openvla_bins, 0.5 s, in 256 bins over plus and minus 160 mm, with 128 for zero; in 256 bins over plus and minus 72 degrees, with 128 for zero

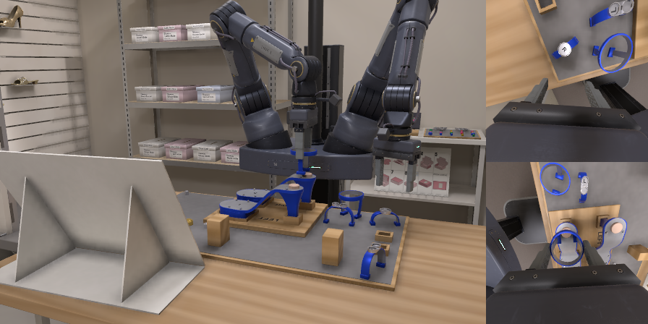R 166 -27 1202, 1 98 22, -41 20 -89, 62. L 400 58 1159, 2 98 22, -69 -15 71, 74. Base. Camera 1199, -2 -98 -22

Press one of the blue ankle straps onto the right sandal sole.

128 137 130 128 128 128 122 128 128 128 128 128 128 171 128 128 128
